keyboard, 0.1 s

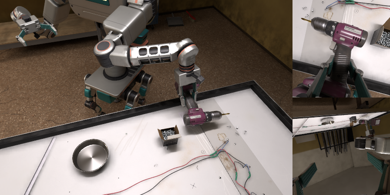R -515 556 904, 66 7 -75, 75 0 66, 144. L 206 737 656, 17 97 -15, -94 12 -31, 43. Camera 844, 0 74 68, 100 -1 0

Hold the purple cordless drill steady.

L> a1 r2 s1 q4 j1 x10
